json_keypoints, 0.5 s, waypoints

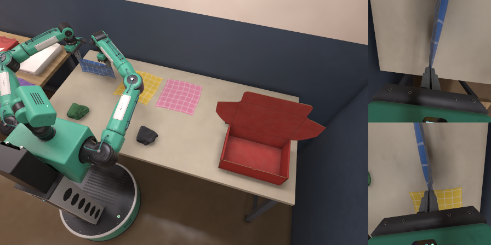R 677 59 964, -1 1 -100, 100 -1 -1, 2. L 683 287 963, -1 0 -100, -100 2 1, 2. Base. Camera -249 -738 2019, 52 15 -84, 30 -95 1
{"right": {"points": [677.9, 57.9, 1083.5, 665.7, 59.4, 963.7, 687.6, 59.1, 963.4]}, "left": {"points": [684.9, 286.9, 1082.9, 672.5, 287.0, 963.0, 694.4, 286.6, 962.7]}, "base": [0.0, 0.0, 0.000]}

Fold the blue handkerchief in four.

{"right": {"points": [618.2, 87.3, 1093.3, 606.1, 91.9, 973.5, 626.8, 84.1, 973.1]}, "left": {"points": [704.0, 300.5, 1093.1, 692.8, 304.5, 973.1, 713.5, 296.5, 973.0]}, "base": [0.1, 0.1, 0.000]}
